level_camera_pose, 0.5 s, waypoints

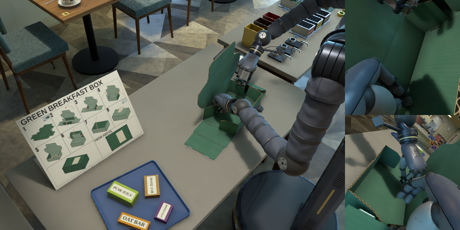R 337 978 1142, -17 96 -23, -57 -28 -77, 48, tips 15 15 124, 24 78 126, 6 79 125, -10 40 66, -21 39 59. L 212 1040 1024, -31 93 20, 13 25 -96, 0, tips 8 -44 121, 19 -36 120, 3 -54 126, -10 -44 56, -22 -42 51. Base. Camera 1071, 0 72 69, 100 0 0
R584745536483596477443472423048t500500500i500500500m500500500r500500500l500500500 L553760506469593520513525404000t500500500i500500500m500500500r500500500l500500500 B500500500

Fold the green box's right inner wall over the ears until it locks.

R587740539478593470446462425046i499499500m500498500r499500500l500500501 L553761506470593520513525404000t509477489i499504498m503516491r500500499l501501500
